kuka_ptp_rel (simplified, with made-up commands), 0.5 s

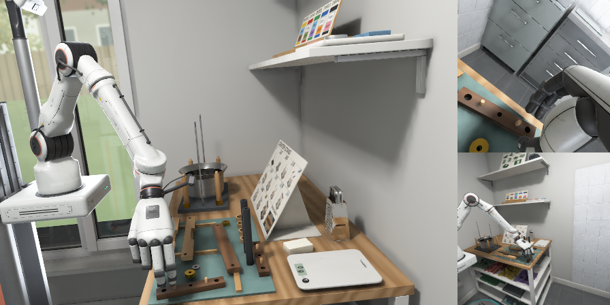R joints 37 34 111 -82 31 105, 494 -429 69, 0 0 -100, 10 -99 0, 43, tips 21 34 177, 34 99 178, 9 99 178, -14 57 94, -30 56 84. Torso joints 586. Base. Camera 657 -1246 554, 3 98 -21, 100 -5 -8

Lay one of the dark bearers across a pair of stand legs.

PTP_REL {A1 1.21, A2 4.67, A3 -1.35, A4 -8.39, A5 -3.33, A6 7.13}
GRIP(43.1)
